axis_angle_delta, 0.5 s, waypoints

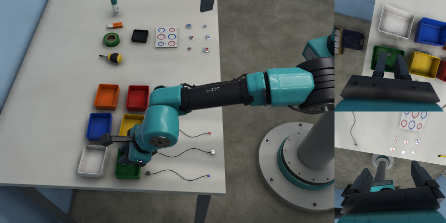R 596 -293 253, 0 0 -100, 0 -100 0, 94. L 944 62 67, 53 -18 -83, -31 -95 1, 24. Camera 913 452 849, -13 -53 -84, -95 30 -4

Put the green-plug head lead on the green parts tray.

right position: 0.0 0.0 0.0
left position: -1.6 0.9 5.6; rotation: 0.35 0.93 0.01 4.1
